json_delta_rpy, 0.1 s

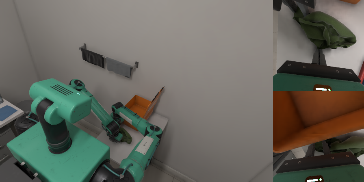R 588 105 17, 0 0 -100, -15 -99 -1, 26. L 470 28 16, 23 0 -97, 1 -100 0, 2. Base. Camera -135 -372 1063, 72 34 -61, 49 -86 10

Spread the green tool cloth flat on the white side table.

{"right": {"position": {"x": -0.3, "y": -0.1, "z": -1.1}}, "left": {"grip": 0.02}}
